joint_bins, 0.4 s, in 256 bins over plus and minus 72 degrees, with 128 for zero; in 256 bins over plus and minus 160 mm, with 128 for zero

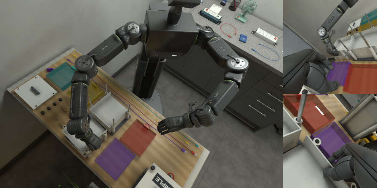R joints 72 55 -76 57 102 -70 -58, 577 -419 91, -13 -18 -98, 57 79 -22, 0, tips 14 35 104, 18 46 105, 1 42 104, -10 40 101, -23 42 92. L joints 105 13 -110 66 -27 46 121, 571 -89 261, 0 -23 -97, -3 97 -23, 26, tips 13 -20 104, 17 -59 105, 3 -58 105, -10 -59 102, -23 -60 92. Torso joints 799. Base. Camera 821 -325 1010, -49 17 -85, 10 99 14

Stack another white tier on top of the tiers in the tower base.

146 132 120 135 131 116 131 0 128 128 128 128 128 128 128 127 128 128 128 128 128 128 128 128 128 128 128 128 128 128 82 128 128 128 128 128 128 128 128 128 128 128 128 128 128 128 127 128 128 128
